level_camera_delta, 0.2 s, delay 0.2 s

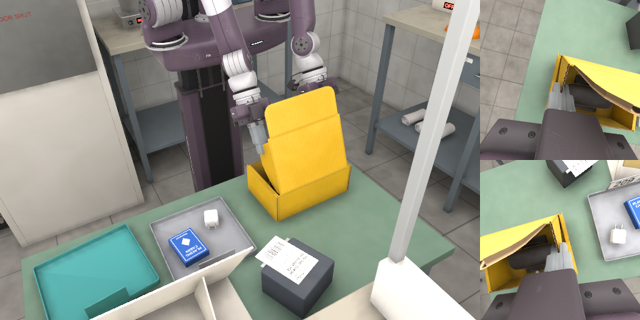R 19 581 797, 23 85 -47, -92 3 -40, 2. L 203 582 893, 25 86 -45, -86 -3 -51, 2. Base. Camera 1579, -4 61 79, 100 7 0

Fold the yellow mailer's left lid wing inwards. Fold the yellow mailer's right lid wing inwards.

R487534523467502482498 L489537523467498484498 B500500500
